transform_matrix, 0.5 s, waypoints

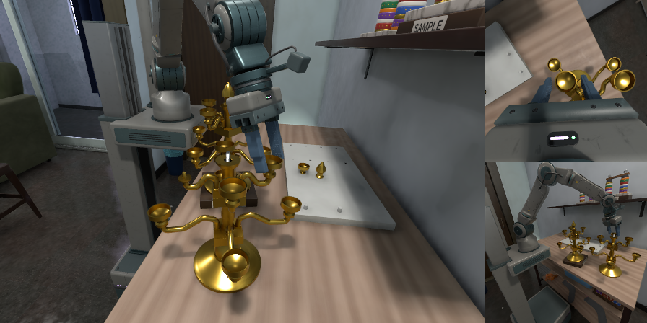R 449 -501 253, 30 -17 -94, -44 -90 3, 56. Base. Camera 439 -885 439, -9 89 -45, 99 12 3
matrix: 0.849 -0.438 0.296 0.449 -0.404 -0.898 -0.173 -0.501 0.342 0.027 -0.939 0.253; gripper: 0.056
base: 0.000 0.000 0.000

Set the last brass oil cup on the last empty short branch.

matrix: 0.848 -0.439 0.297 0.451 -0.406 -0.898 -0.169 -0.459 0.341 0.022 -0.940 0.307
